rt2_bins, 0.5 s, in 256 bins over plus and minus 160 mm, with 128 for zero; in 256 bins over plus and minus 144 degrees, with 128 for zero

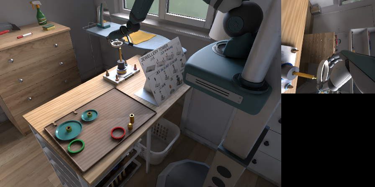R 759 -19 1081, 48 -48 -73, 76 64 7, 64, tips 15 6 124, 24 88 125, 6 83 125. Base. Camera -139 668 1534, 56 -56 -61, -71 -71 0

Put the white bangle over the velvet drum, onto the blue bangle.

0 136 112 122 128 128 127 124 128 128 128 128 128 128 128 128 128 128 128 128
